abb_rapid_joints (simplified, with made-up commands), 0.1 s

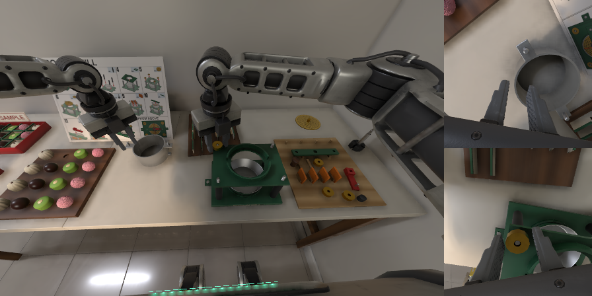R joints 88 17 -87 97 -91 92 -122, 410 -8 974, 0 0 -100, 38 -93 0, 39. L joints 112 52 -123 101 -79 73 -95, 452 273 954, 1 0 -100, 67 -74 0, 25. Torso joints 425. Base. Camera 118 -4 1295, 66 -4 -75, -6 -100 0
T_ROB_R: MoveAbsJ [88.4,16.6,-87.3,96.7,-91.2,92.4,-122.3], v10, fine, tool0;
T_ROB_R: g_MoveTo 38.9;
T_ROB_L: MoveAbsJ [112.2,52.4,-122.6,100.9,-79.4,73.0,-94.9], v10, fine, tool0;
T_ROB_L: g_MoveTo 24.8;
Set_torso [424.6];
Set_base [0.0,0.0,0.0];

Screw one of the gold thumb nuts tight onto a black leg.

T_ROB_R: MoveAbsJ [88.5,16.6,-87.4,96.7,-91.2,92.3,-133.3], v10, fine, tool0;
T_ROB_R: g_MoveTo 16.9;
Set_base [-0.1,0.0,0.0];
